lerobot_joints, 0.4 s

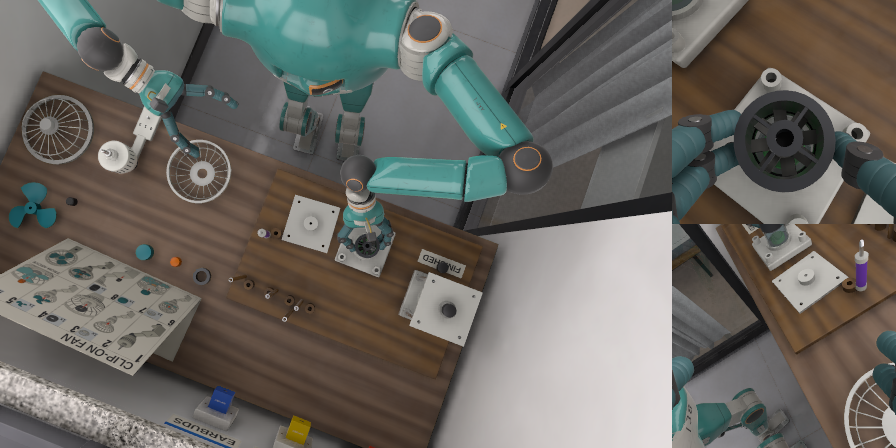R joints -39 94 88 141 134 -48 85, 328 -175 229, 27 74 -62, 80 -53 -29, 117, tips 0 -68 146, 12 66 147, -12 66 147. L joints 128 73 -95 134 -116 88 24, 502 208 96, 54 24 -81, 39 -92 -2, 51, tips 0 35 145, 12 -33 147, -12 -33 146. Torso joints 369. Base. Camera 542 138 1086, -7 -1 -100, -20 98 0
{"right_j1.pos": -38.5, "right_j2.pos": 94.2, "right_j3.pos": 87.7, "right_j4.pos": 141.4, "right_j5.pos": 134.5, "right_j6.pos": -47.8, "right_j7.pos": 85.2, "right_grip.pos": 93, "right_thumb_x.pos": 0.0, "right_thumb_y.pos": -68.1, "right_thumb_z.pos": 146.1, "right_index_x.pos": 11.5, "right_index_y.pos": 66.5, "right_index_z.pos": 147.3, "right_middle_x.pos": -11.5, "right_middle_y.pos": 66.5, "right_middle_z.pos": 147.3, "left_j1.pos": 127.6, "left_j2.pos": 72.8, "left_j3.pos": -95.1, "left_j4.pos": 134.0, "left_j5.pos": -115.5, "left_j6.pos": 87.7, "left_j7.pos": 24.2, "left_grip.pos": 41, "left_thumb_x.pos": 0.0, "left_thumb_y.pos": 35.3, "left_thumb_z.pos": 144.5, "left_index_x.pos": 11.5, "left_index_y.pos": -33.4, "left_index_z.pos": 146.6, "left_middle_x.pos": -11.5, "left_middle_y.pos": -33.1, "left_middle_z.pos": 146.5, "t1.pos": 369.5, "forward.pos": 0.0, "left.pos": 0.0, "turn_left.pos": 0.0}

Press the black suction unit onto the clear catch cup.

{"right_j1.pos": -38.5, "right_j2.pos": 94.1, "right_j3.pos": 87.7, "right_j4.pos": 141.3, "right_j5.pos": 134.5, "right_j6.pos": -47.9, "right_j7.pos": 85.2, "right_grip.pos": 71, "right_thumb_x.pos": 0.0, "right_thumb_y.pos": -56.2, "right_thumb_z.pos": 145.8, "right_index_x.pos": 11.5, "right_index_y.pos": 49.4, "right_index_z.pos": 147.0, "right_middle_x.pos": -11.5, "right_middle_y.pos": 49.4, "right_middle_z.pos": 147.0, "left_j1.pos": 129.5, "left_j2.pos": 73.0, "left_j3.pos": -93.3, "left_j4.pos": 135.1, "left_j5.pos": -112.1, "left_j6.pos": 89.3, "left_j7.pos": 24.1, "left_grip.pos": 52, "left_thumb_x.pos": 0.0, "left_thumb_y.pos": 44.2, "left_thumb_z.pos": 144.7, "left_index_x.pos": 11.5, "left_index_y.pos": -43.2, "left_index_z.pos": 146.7, "left_middle_x.pos": -11.5, "left_middle_y.pos": -42.7, "left_middle_z.pos": 146.5, "t1.pos": 369.7, "forward.pos": 0.0, "left.pos": 0.0, "turn_left.pos": 0.0}
